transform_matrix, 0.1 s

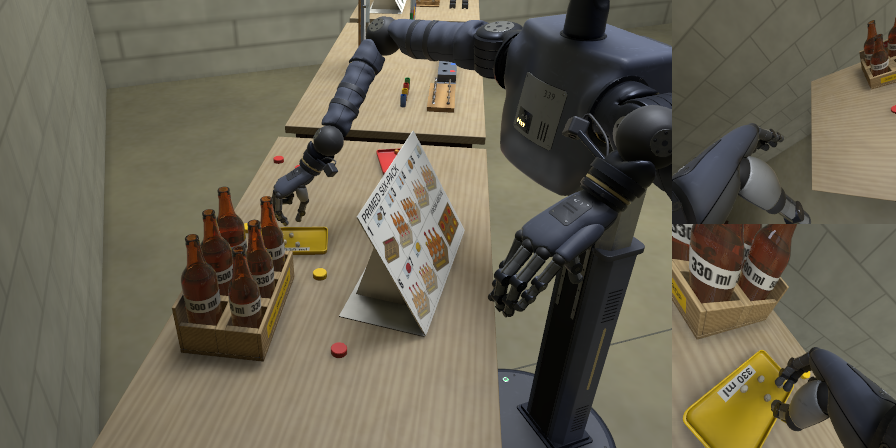R 519 -381 62, 0 0 -100, 99 -11 0, 18, tips 15 30 124, 24 63 125, 7 64 125, -10 40 66, -22 39 59. L 403 412 400, 0 0 -100, -100 0 0, 96, tips 15 12 123, 21 -106 124, 4 -106 125, -13 -107 122, -28 -104 102. Base. Camera 848 918 903, -27 -79 -54, -94 34 -2
right matrix: 0.106 0.994 0.004 0.519 0.994 -0.106 0.004 -0.381 0.004 0.003 -1.000 0.062; gripper: 0.018; thumb: 0.015 0.030 0.124; index: 0.024 0.063 0.125; middle: 0.007 0.064 0.125; ring: -0.010 0.040 0.066; little: -0.022 0.039 0.059
left matrix: 0.000 -1.000 0.000 0.403 -1.000 0.000 0.000 0.412 0.000 0.000 -1.000 0.400; gripper: 0.096; thumb: 0.015 0.012 0.123; index: 0.021 -0.106 0.124; middle: 0.004 -0.106 0.125; ring: -0.013 -0.107 0.122; little: -0.028 -0.104 0.102
base: 0.000 0.000 0.000

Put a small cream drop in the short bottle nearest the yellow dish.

right matrix: 0.106 0.994 0.003 0.519 0.994 -0.106 0.004 -0.381 0.004 0.003 -1.000 0.062; gripper: 0.020; thumb: 0.015 0.029 0.125; index: 0.024 0.065 0.126; little: -0.021 0.039 0.059
